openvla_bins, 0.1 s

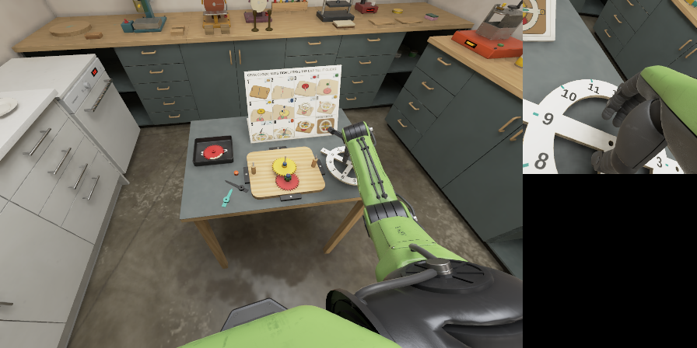R 359 -66 834, 0 61 79, 74 -53 41, 40, tips 15 19 124, 24 75 125, 6 74 125, -10 40 66. Base. Camera 669, 0 -61 -79

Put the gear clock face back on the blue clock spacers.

129 128 129 128 128 128 106 128 128 128 128 128 128 128 128 128 128 128 128 128 128 128
